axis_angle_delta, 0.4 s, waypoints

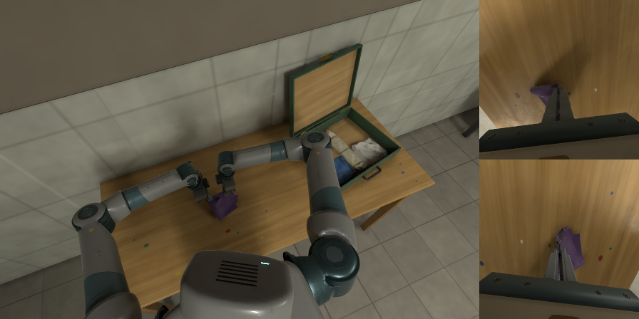R 564 -112 78, 1 11 -99, -100 6 0, 5. L 568 -32 80, -1 -20 -98, 100 -6 0, 4. Base. Camera 45 -22 1168, 51 -17 -84, -37 -93 -4

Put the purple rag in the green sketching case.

right position: -4.3 -3.5 14.6; rotation: 0.49 0.01 0.87 5.6; gripper: 0.4
left position: -4.9 -3.3 14.4; rotation: 0.34 -0.02 0.94 4.9; gripper: 0.3
base: 0.0 0.0 0.0
